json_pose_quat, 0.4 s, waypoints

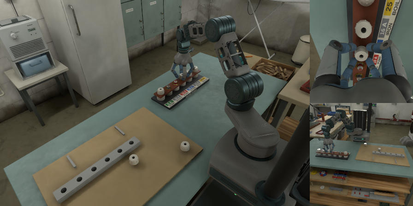R 624 -254 84, 0 0 -100, -75 66 0, 44, tips 0 -32 157, 32 0 157, 0 32 157, -32 0 157. Base. Camera -38 634 771, 56 -53 -64, -72 -69 -4
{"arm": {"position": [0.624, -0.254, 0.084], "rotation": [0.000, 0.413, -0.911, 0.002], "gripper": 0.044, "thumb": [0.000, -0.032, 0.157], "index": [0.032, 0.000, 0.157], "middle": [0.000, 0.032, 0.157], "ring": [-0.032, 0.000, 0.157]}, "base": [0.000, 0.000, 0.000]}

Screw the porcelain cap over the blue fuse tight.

{"arm": {"rotation": [0.000, 0.237, -0.972, 0.002], "gripper": 0.032, "thumb": [0.000, -0.027, 0.157], "index": [0.025, 0.000, 0.157], "middle": [0.000, 0.025, 0.157], "ring": [-0.023, 0.000, 0.157]}}
